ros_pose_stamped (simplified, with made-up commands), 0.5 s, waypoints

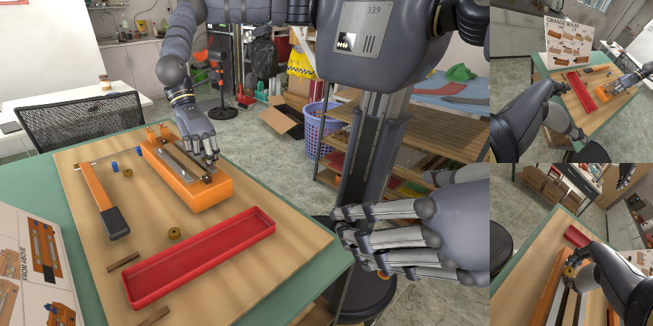R 497 -133 100, 0 0 -100, 9 100 0, 19, tips 15 30 125, 24 64 125, 7 63 125, -10 42 56, -22 41 51. L 517 297 256, -36 -74 -57, -93 31 18, 96, tips 15 12 123, 21 -106 124, 4 -106 125, -13 -107 122, -28 -104 102. Base. Camera 766 371 441, -51 -67 -54, -78 63 -3
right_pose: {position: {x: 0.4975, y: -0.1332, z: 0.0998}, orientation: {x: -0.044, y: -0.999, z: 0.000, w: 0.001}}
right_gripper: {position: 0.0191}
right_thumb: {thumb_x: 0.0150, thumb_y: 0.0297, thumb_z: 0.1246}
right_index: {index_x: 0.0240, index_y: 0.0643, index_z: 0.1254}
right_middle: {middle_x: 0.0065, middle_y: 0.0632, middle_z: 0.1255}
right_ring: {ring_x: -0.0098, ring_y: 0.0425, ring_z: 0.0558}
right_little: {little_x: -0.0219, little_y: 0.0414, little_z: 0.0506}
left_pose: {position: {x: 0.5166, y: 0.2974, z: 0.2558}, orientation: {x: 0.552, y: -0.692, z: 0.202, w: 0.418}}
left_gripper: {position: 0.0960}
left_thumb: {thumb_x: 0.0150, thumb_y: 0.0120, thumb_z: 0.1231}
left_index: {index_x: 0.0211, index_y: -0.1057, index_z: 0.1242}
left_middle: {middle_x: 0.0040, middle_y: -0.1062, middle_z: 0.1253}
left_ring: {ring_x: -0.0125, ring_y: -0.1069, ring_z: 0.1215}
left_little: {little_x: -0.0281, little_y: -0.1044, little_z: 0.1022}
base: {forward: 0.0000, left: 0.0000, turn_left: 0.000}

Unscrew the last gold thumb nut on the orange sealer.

right_pose: {position: {x: 0.4978, y: -0.1327, z: 0.0991}, orientation: {x: 0.449, y: -0.893, z: -0.002, w: 0.000}}
right_gripper: {position: 0.0044}
right_thumb: {thumb_x: 0.0150, thumb_y: 0.0434, thumb_z: 0.1211}
right_index: {index_x: 0.0230, index_y: 0.0568, index_z: 0.1235}
right_middle: {middle_x: 0.0065, middle_y: 0.0579, middle_z: 0.1236}
right_ring: {ring_x: -0.0097, ring_y: 0.0415, ring_z: 0.0567}
right_little: {little_x: -0.0215, little_y: 0.0414, little_z: 0.0507}
left_pose: {position: {x: 0.5172, y: 0.2979, z: 0.2554}, orientation: {x: 0.552, y: -0.692, z: 0.202, w: 0.419}}
base: {forward: 0.0000, left: 0.0000, turn_left: -0.001}
